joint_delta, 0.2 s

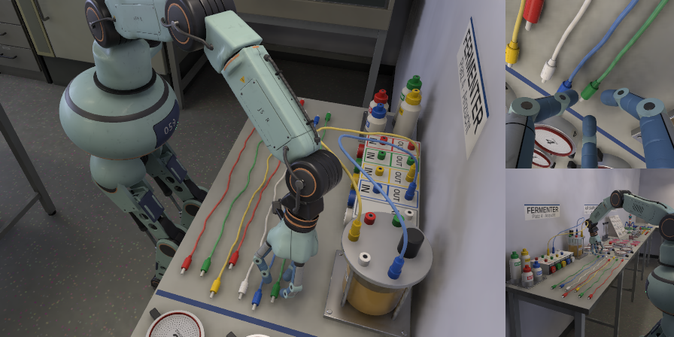R joints 31 60 59 -16 54 -27, 516 -407 42, -12 -26 -96, 99 8 -15, 31, tips 0 -24 146, 20 12 146, -21 12 147. Torso joints 289. Base. Camera 602 -827 756, -23 69 -69, 95 31 -1

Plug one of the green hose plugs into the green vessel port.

R499514497498488505500t500500500i500500500m499501499 B500500500
